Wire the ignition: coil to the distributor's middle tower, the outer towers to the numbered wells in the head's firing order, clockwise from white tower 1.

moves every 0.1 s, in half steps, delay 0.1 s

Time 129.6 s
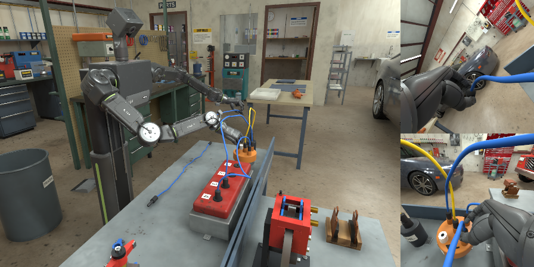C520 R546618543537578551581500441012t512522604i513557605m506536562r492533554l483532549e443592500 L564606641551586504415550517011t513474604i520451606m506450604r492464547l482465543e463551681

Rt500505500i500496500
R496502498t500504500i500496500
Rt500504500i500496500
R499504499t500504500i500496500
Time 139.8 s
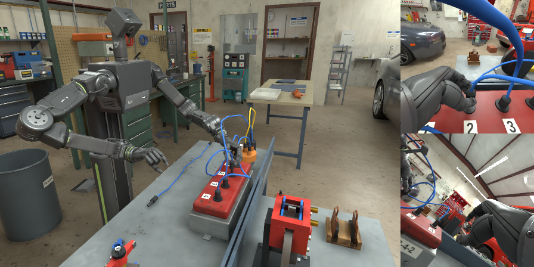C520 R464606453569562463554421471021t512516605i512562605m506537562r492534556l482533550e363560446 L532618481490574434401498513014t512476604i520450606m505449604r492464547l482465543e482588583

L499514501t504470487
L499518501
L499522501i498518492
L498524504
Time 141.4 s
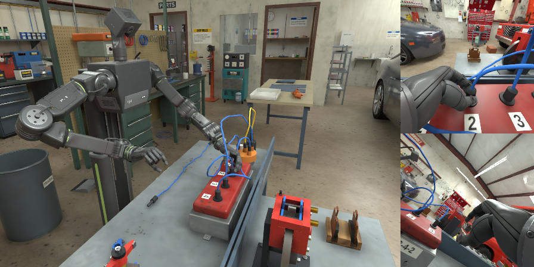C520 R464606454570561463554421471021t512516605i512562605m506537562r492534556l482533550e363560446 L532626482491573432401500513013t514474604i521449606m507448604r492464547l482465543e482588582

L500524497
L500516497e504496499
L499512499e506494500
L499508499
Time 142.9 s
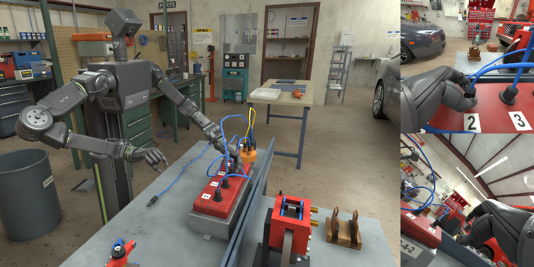C520 R464606453569562463554421471021t512516605i512562605m506537562r492534556l482533550e363560446 L532627481490574434401498513028t513480605i520440606m506440605r492466552l482467547e483587583

L499494514500500497500t500503500i499498500m499498500
L499490525500502494500r500500502l500500501
L495486539503504489500i500501500m500501500r500500502l500500501
L492482551505506482500t500499500l500500501
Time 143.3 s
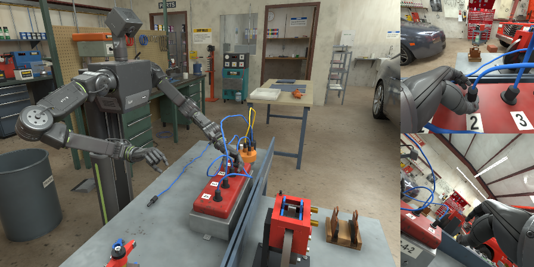C520 R464606453569562463554421471021t512516605i512562605m506537562r492534556l482533550e363560446 L532626483491575434401500513038t513486604i520436605m505435605r492466554l482467548e484587585

L481478553510508472500
L468476551513510464500l500500501
L454476550516514455500
L445476553518516448500e500518565
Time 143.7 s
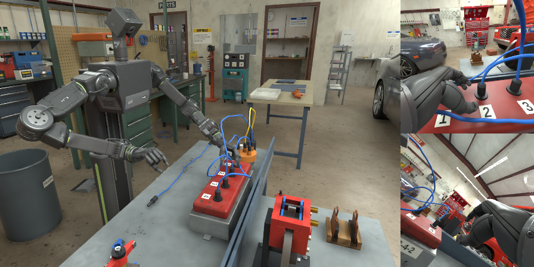C520 R464606453569562463554421471021t512516605i512562605m506537562r492534556l482533550e363560446 L530623490499578438402512517037t513486604i520436605m505436605r492466555l482467549e485591594

L439480558518516446500
L438484565519516444500
L437488571519518444500
L437490574519518444500
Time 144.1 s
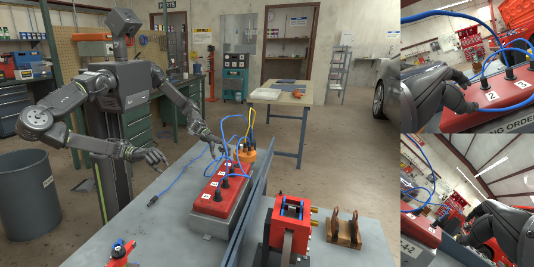C520 R464606453569562463554421471021t512516605i512562605m506537562r492534556l482533550e363560446 L520620501520582447413541529037t513485604i520436605m505436605r492466555l482467550e484594605

L436492575519518444500e491508576
L434494573521516446500e491504573
L442496567518514451500e491500565
L454496556515512460500
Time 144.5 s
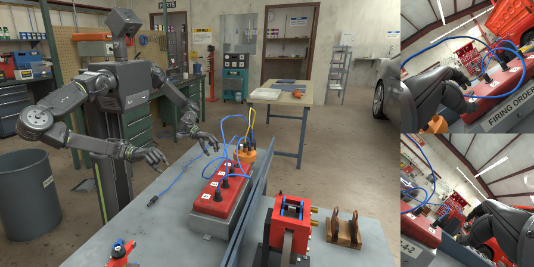C520 R464606454569562463554421471021t512516605i512562605m506537562r492534556l482533550e363560446 L511618513541578453433560543037t513485604i520436605m505436605r492466555l482467550e482596618

L470498538510508475500
L484500520506504486500
hold
hold
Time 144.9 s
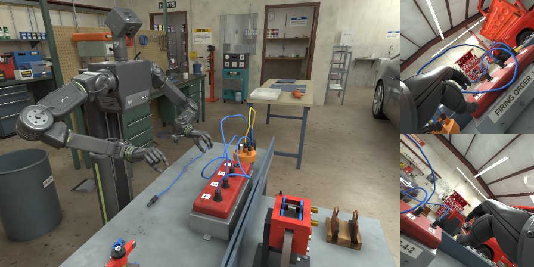C520 R464606454569562463554421471021t512516605i512562605m506537562r492534556l482533550e363560446 L506618519550574455444567549037t513485604i520436605m505436605r492466555l482467550e481596625

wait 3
Li500499500
Lt500506501i499492501m500507497
Lt500515501i496483501m499519483
Lt500521499i495479499m500525468
Lt500519498i494484497m501517464
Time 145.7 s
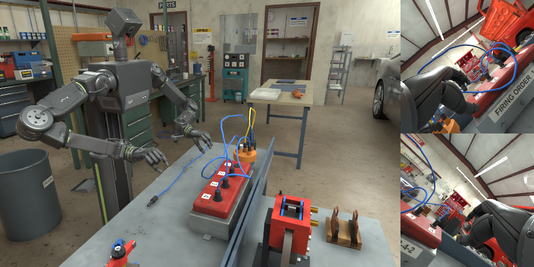C520 R464606453569562463554421471021t512516605i512562605m506537562r492534556l482533550e363560446 L506618519550574456444567549043t513492606i518427607m505446599r492466555l482467550e481596625

Lm501507479
Lm500502492
Lm500500496
hold
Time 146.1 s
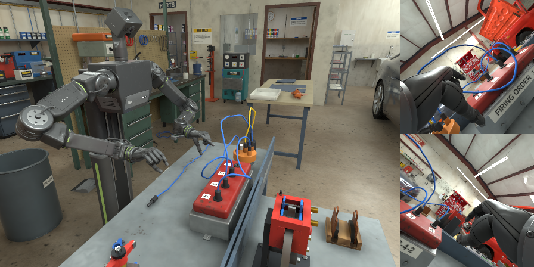C520 R464606453569562463554421471021t512516605i512562605m506537562r492534556l482533550e363560446 L506618519550574456444567549060t513510603i513411604m505463566r492466555l482467550e481596625

Ri500501500m500500501 Lm500500498
Rt500494501i501508501m499501510
Rt500485501i502517501m498508527
Rt500478499i506522499m499536539
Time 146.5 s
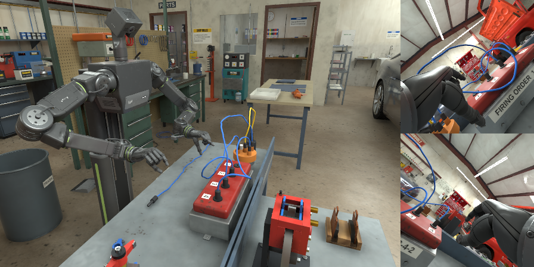C520 R464606453569562463554421471023t512515605i513565606m505536566r492534556l482533550e363560446 L506618519550574456444567549061t513511603i513411604m505463563r492466555l482467550e481596625

Rt500480498i505517498m500548531
Ri505510498m502539513
Rm502522501
hold
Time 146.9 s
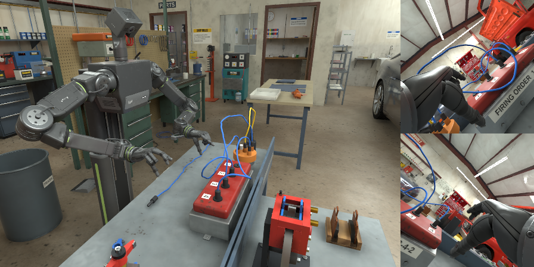C520 R464606453569562463554421471081t512491604i519588605m505581606r492534556l482533550e363560446 L506618519550574456444567549061t512511603i513411604m505464563r492466555l482467550e481596625

hold
R497504508498502504500t500509501i500495501m500493500 L502492520499500499500t500490501i500505501
R497510514497502508500t500515501i500489501m500488500 L505486538496498496500t500484501i500511501
R492520524494504514500t500515501i500487501m500489500 L511476568493496493500t500485501i500511501
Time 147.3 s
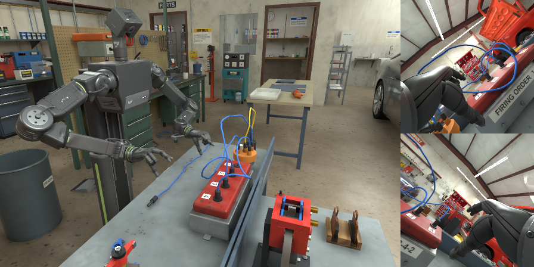C520 R464606454569562463555422471081t512492604i520588605m506587605r492534556l482533550e363560446 L506618519550574456444567549057t513508604i513413604m505464563r492466555l482467550e481596625

R489526532492506521500t500512500i500489500m500489500 L516468594492492491500t500487500i500512500e495476583
R485534540490510525500t500511500i500489500m500488500 L520460620491490490500t500487500i500513500e491462606
R485540546490510531500t500506500i500490500m500488500 L522456637491488487500t500494500i500512500e485448620
R485544549489512532500t500504500i500501500m500500499 L522458648494486487500t500496500i500505500e476436625
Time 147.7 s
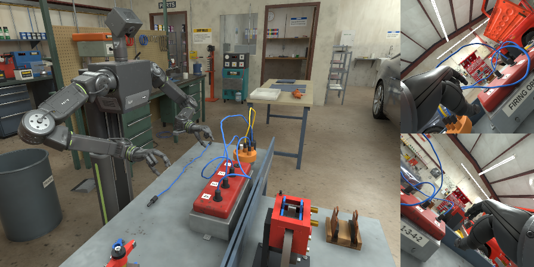C520 R462611457561567458561426472049t512510605i520571606m505571606r492534556l482533550e363565447 L509613532555570455446571545030t513489605i513429605m505464563r492466555l482467550e480592638

R485546549489510535500t501509499i500499499m500499499r500500499l500500499 L520466652498484489500i500504500e472426623
R485548549489512535500t500499500i500499500m500499500l500501500 L514492652512480495500t500498500i500503500e468424610
R484548547489512535500t500502500i500495500m500495500e508576541 L509518649527476500500t500497500i500505500e469426593
R484548547489512535500t500498500i500498500m500499500r500500501l500500501e505582553 L503544643541472506500t501484497i502516497m500500498r500500499l501500499e471436572
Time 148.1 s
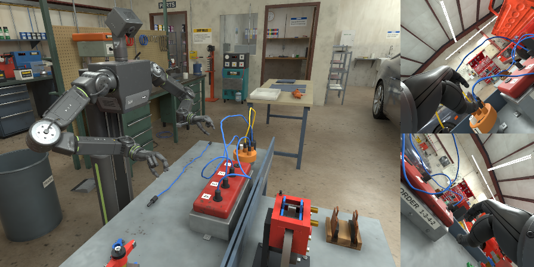C520 R460618465545574450572437472038t513517604i520568605m505567605r492534555l482533549e365575451 L512608556562566458447575540023t512485605i513437605m505464563r492466555l482467550e476581658

R484548547489512535500t500502500m500499500e502584561 L499562639549470512500t500496499i500504499m500500499r500500501l501500500e476446557
R484548547489512535500t500499500i500498500m500499500e501584569 L497572636553470514500t500503500i499495500m500500501r500500501
R484548547489512535500e492588589 L495576634556470517500m500500501
R484550547489512535500i500499500e485590608 L495576634557468515500
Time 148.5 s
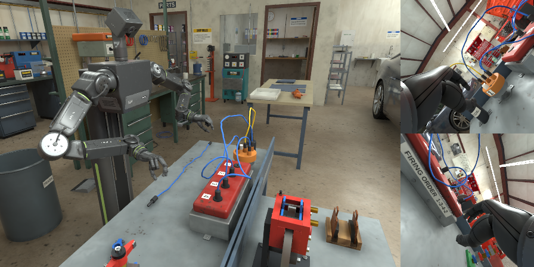C520 R457626472527577442581450471036t513516604i520565605m505565605r492534556l482533550e365588461 L513616580563576485437562547013t513479604i513443604m505464562r492466556l482467550e471572669

R484550547489512535500e482586625 L495578634557468515500i500499501
R482550543487512533500e484576631 L494578636557468515500
R483548540487512533500e490564628 L495580634559468517500
R484548536489510535500e497552622 L497580627557468518500e481514506
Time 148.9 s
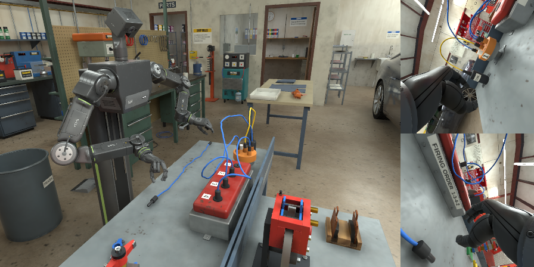C520 R454635479508577436588464468037t513515604i520564605m505564605r492534556l482533550e363602479 L512629602556580520424541551020t513483604i513437606m505464562r492466556l482467550e469567673

R487548531489510535500e506542614 L499576612556470517500e453546505
R492544518490510531500e511532593 L500568584550472514500e421582499
R494536508490510525500e514522571 L499558558545476513500e401602490
R494526500493508520500e513516550 L498544540536480510500e405600479
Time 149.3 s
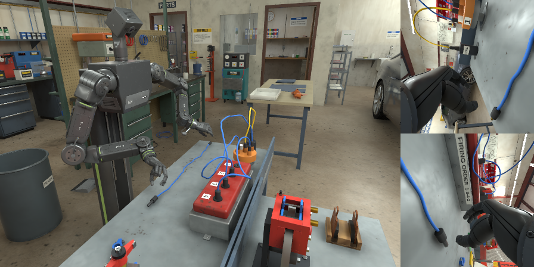C520 R451642484489572431591479464037t513515604i520564605m505564605r492534556l482533550e363610498 L512641621544574551414519547020t513483604i513438606m505464562r492466556l482467550e463572674

R496518496495506515500e510510540 L496532525527484508500e420582475
R497512497e504506531 L497522514518488505500e446558476
R499508499e500504527 L498512507511492503500e468536483
R499504499e499502517 L498506504
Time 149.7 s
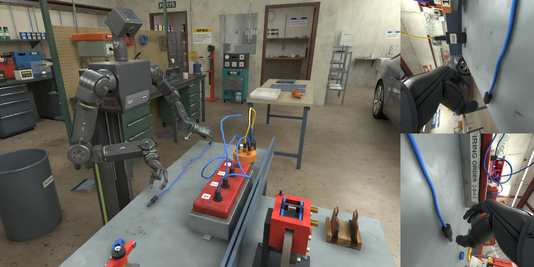C520 R451646484480568429591487461037t513515604i520564605m505564605r492534556l482533550e365612505 L512646626535566566409507541020t513483604i513438606m505464562r492466556l482467550e450586670

hold
R499500499
hold
hold
hold
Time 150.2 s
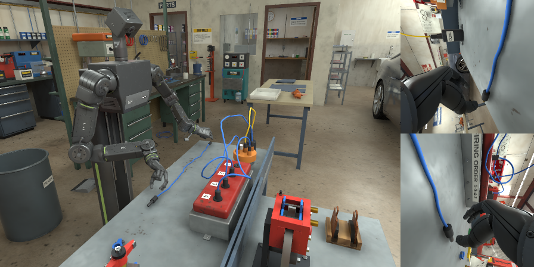C520 R451647484479568429591487461037t513515604i520564605m505564605r492534556l482533550e365612508 L512647627533565569408505539020t513483604i513438606m505464562r492466556l482467550e448588669

L499500499
R497500497 L499500496
L497500494
R499500496
hold
R499500499
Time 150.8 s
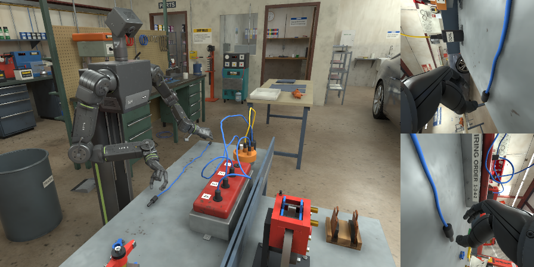C520 R451647484479568429591487461037t513515604i520564605m505564605r492534556l482533550e365612507 L512648627533565569408505539020t513483604i513438606m505464562r492466556l482467550e448589669

hold
hold
R496508496e498500507 L501506504e490506498
R493518490500500503500e495500513 L502514509e483510496
R491532481e493500522 L505530517e475516493
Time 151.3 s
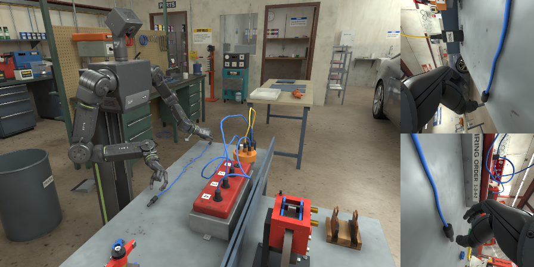C520 R451647483479568429591487461037t513515604i520564605m505564605r492534556l482533550e365612507 L512648627533565569408505539020t513483604i513438606m505464562r492466556l482467550e448589669

R490542480e492500527 L506540522501500499500e471520489
R490544480e495500521 L505542520e471522486
R491536484e498500510 L505534514e474520486
R493526490e499500501 L502524509e478516488
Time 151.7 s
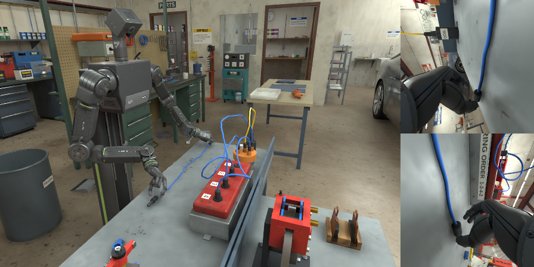C520 R449653481478567429591489461037t513515604i520564605m505564605r492534556l482533550e364612511 L513653630533564569408505539020t513483604i513438606m505464562r492466556l482467550e444592667

R496516493e501500499 L501514504e481514491
Re501500499
R499504499
hold
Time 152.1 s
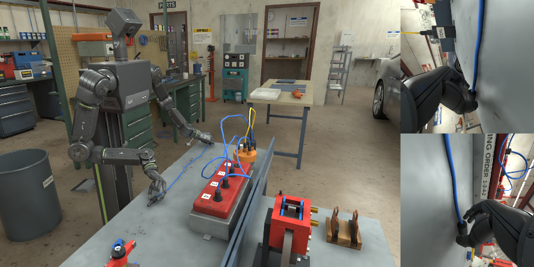C520 R449656479478567429591488461037t513515604i520564605m505564605r492534556l482533550e364612511 L514657631533564569408505539020t513483604i513438606m505464562r492466556l482467550e440594666

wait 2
Rt500505500i500495500m500496500 L500500500t500495501i500506500
R500502500500502500500 L500502500
Ri500495500m500496500 Lt500495500i500507499
Rt500504500i500495500m500496500 L497502500t500494500i500507500
